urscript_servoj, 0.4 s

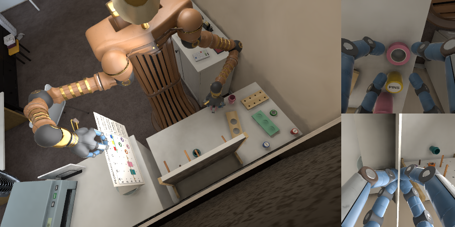R joints 96 104 -60 111 127 -106 -14, 440 -496 1351, 1 21 -98, 75 65 15, 3, tips 0 -11 178, 12 0 179, 0 12 179, -11 0 178. L joints 88 55 -123 141 44 -100 109, 360 253 815, 0 0 -100, -66 -75 0, 68, tips 0 44 179, 43 0 179, 0 -44 179, -44 0 179. Torso joints 354. Base. Camera 854 -187 2141, -43 7 -90, 48 86 -17
servoj([1.6722, 1.8164, -1.0498, 1.9320, 2.2117, -1.8420, -0.2530]) # right
rq_move(251) # right
set_thumb([0.000, -0.011, 0.178]) # right
set_index([0.012, 0.000, 0.179]) # right
set_middle([0.000, 0.012, 0.179]) # right
set_ring([-0.011, 0.000, 0.178]) # right
servoj([1.5421, 0.9637, -2.1459, 2.4692, 0.7736, -1.7408, 1.8944]) # left
rq_move(166) # left
set_thumb([0.000, 0.044, 0.179]) # left
set_index([0.043, 0.000, 0.179]) # left
set_middle([0.000, -0.044, 0.179]) # left
set_ring([-0.044, 0.000, 0.179]) # left
set_torso([0.354])
set_base([0.000, 0.000, 0.0000])

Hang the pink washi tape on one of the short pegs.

servoj([1.6725, 1.8185, -1.0472, 1.9294, 2.2145, -1.8441, -0.2533]) # right
rq_move(255) # right
set_thumb([-0.001, 0.006, 0.168]) # right
set_index([-0.006, -0.011, 0.166]) # right
set_middle([-0.009, -0.007, 0.167]) # right
set_ring([0.010, 0.005, 0.165]) # right
servoj([1.5169, 1.0033, -2.2263, 2.4086, 0.7319, -1.6272, 1.9182]) # left
rq_move(174) # left
set_thumb([0.000, 0.040, 0.179]) # left
set_index([0.038, 0.000, 0.179]) # left
set_middle([0.000, -0.040, 0.179]) # left
set_ring([-0.039, 0.000, 0.179]) # left
set_torso([0.353])
set_base([0.000, 0.000, 0.0001])
